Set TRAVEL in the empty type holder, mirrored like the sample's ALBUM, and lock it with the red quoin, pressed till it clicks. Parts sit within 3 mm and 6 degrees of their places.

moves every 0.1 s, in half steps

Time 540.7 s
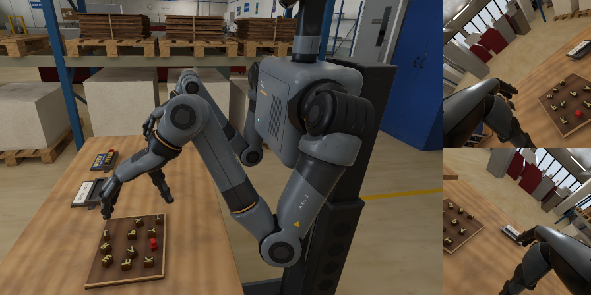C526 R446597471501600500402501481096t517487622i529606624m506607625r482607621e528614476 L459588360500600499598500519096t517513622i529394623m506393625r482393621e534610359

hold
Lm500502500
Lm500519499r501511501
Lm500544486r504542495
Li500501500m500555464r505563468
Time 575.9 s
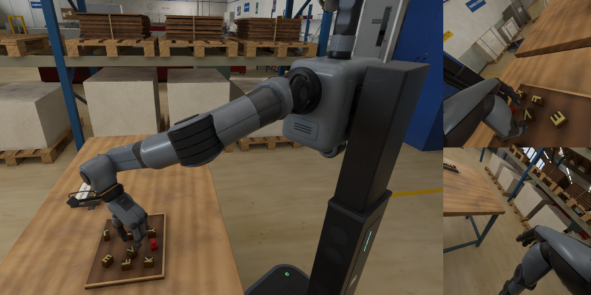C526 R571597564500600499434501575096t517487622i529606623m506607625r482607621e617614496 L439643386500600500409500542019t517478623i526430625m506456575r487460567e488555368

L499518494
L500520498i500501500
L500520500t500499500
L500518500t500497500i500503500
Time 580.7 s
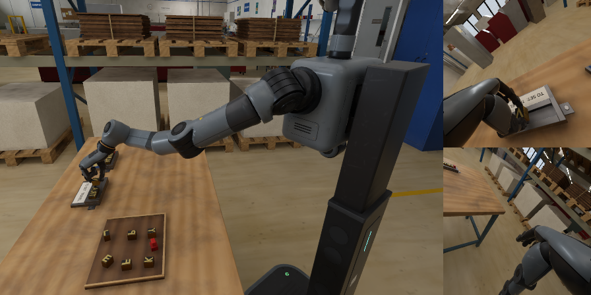C526 R571597564500600499434501575096t517487622i529606623m506607625r482607621e617614496 L378642461500600500590500544010t517472624i525437625m506455564r486457556e476578423

Lt503488497i499512496
hold
Lt503489497
Li499511496
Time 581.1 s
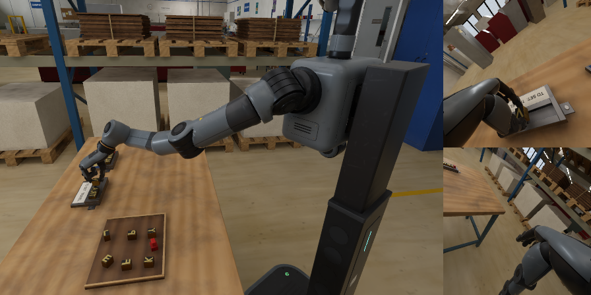C526 R571597564500600499434501575096t517487622i529606623m506607625r482607621e617614496 L378642461500600500590500544010t517473624i525437625m506455564r486457556e476578423

Li499512496
L500502500t503486497i499513496
L498506502t503484496i499515495
L499508504
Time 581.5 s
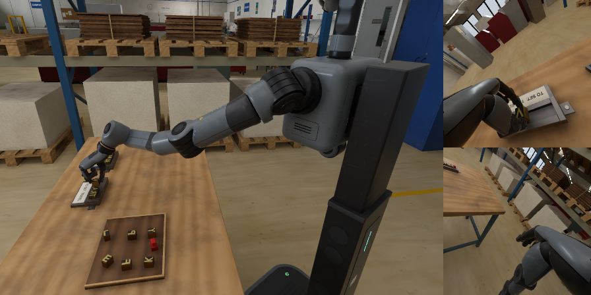C526 R571597564500600499434501575096t517487622i529606623m506607625r482607621e617614496 L378643461500600500590500544010t518472624i525437625m506455564r486457556e476579424

L501510504498498500500
L500510502t502485496
L500510502
L500510500
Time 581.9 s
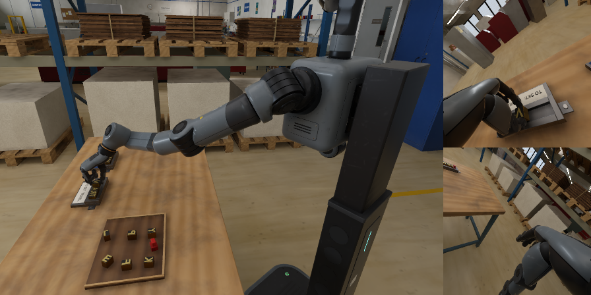C526 R571597564500600499434501575096t517487622i529606623m506607625r482607621e617614496 L378645461500600499590501544010t517472623i525437625m506455564r486457556e477579427

L502510500t503487496i499514495
L502510500
L500510500
L500508498t503485496i499515495
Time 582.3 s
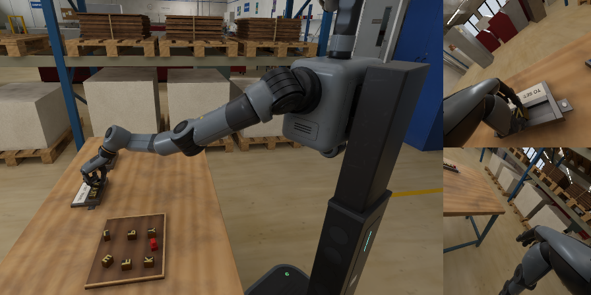C526 R571597564500600499434501575096t517487622i529606623m506607625r482607621e617614496 L378647461500600499590501544010t517472623i525437625m506455564r486457556e477579428

L501506496
L501502496
hold
hold
hold
